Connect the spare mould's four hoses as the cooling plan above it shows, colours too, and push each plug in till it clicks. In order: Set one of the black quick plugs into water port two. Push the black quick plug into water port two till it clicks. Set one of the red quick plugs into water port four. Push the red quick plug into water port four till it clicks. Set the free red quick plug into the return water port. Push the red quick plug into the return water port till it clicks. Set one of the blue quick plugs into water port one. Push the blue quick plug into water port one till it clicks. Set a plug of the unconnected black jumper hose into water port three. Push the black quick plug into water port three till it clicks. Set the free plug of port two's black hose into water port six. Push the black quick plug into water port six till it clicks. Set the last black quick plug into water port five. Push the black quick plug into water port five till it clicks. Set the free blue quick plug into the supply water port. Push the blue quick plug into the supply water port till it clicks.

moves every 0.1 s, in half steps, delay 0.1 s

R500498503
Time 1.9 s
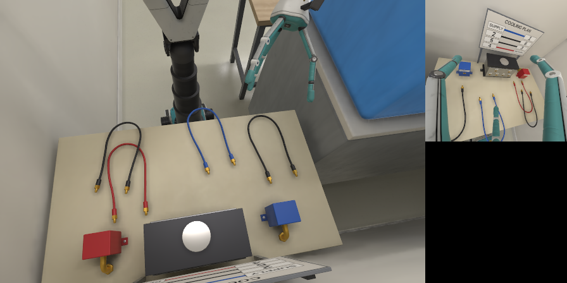C567 R542607330478556420405506530175t500404700i583548700m417548700e481523364

R499500502t500506500i495497500m505497500
R496502502t500512500i490494500m510494500
R494504501t500512500i490494500m510494500
Rt500511500i491495500m509495500
Rt500511500i490495500m510495500
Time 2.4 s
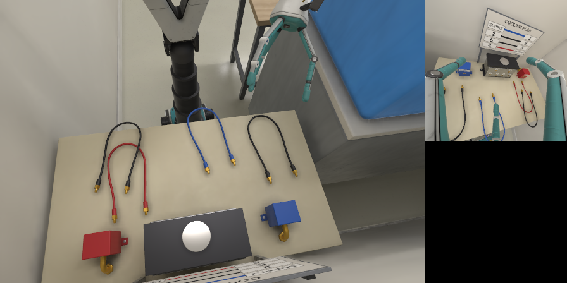C567 R542608330478556420405506530156t500416700i573542700m427542700e481523364

Rt500511500i491495500m509495500
Rt500511500i491495500m509495500
Rt500511500i491494500m509494500
Rt500511500i491494500m509494500
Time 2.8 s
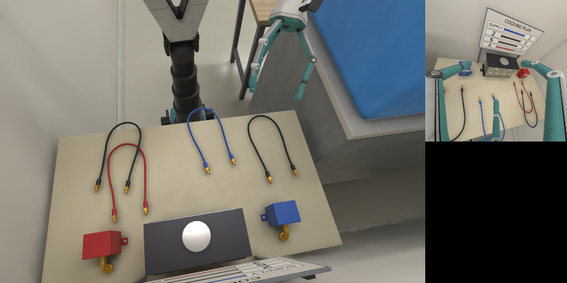C567 R541608330478556420405506530125t500432700i560535700m440535700e481523363

Rt500511500i490494500m510494500
R501496506t500511500i490495500m510495500
Rt500511500i490495500m510495500
Rt500512500i490494500m510494500
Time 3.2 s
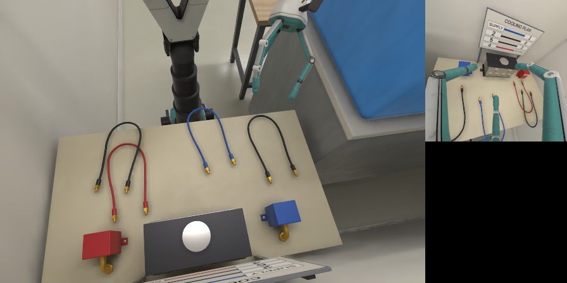C567 R541608330478556420405506530096t500447700i547528700m453528700e481523363

Rt500512500i490494500m510494500
Rt500512500i490494500m510494500
Rt500512500i489494500m511494500
Rt500513500i489494500m511494500
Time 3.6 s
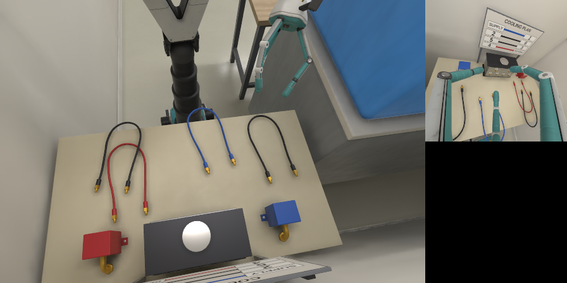C567 R541608331478556420405506530065t500463700i535520700m465520700e481523363

Rt500513500i489494500m511494500
Rt500506500i489494500m511494500
Rt500506500i495497500m505497500
Ri495497500m505497500
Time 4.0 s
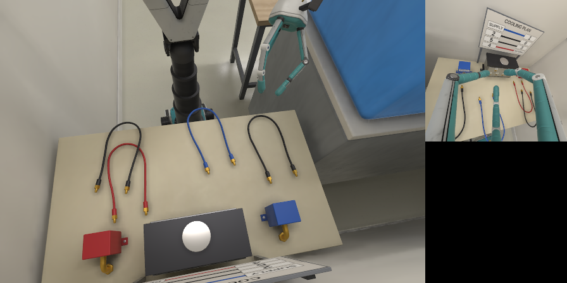C567 R541608331478556420405506530037t500476700i522513700m478513700e481523363

R500494503t500510497i490494496m510494496e500508484
R500482503t500501500i498499500m502499500e499518453
R500464503i501500501m499500501e498522429
R499448502e499520422
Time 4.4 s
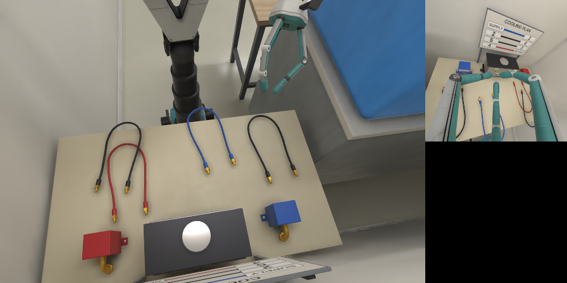C567 R542607331479556420405506530019t500484698i514508698m486508698e480524361

R499440502e500514430
R500444503e502510440
R500458503e506512451
Re506516464
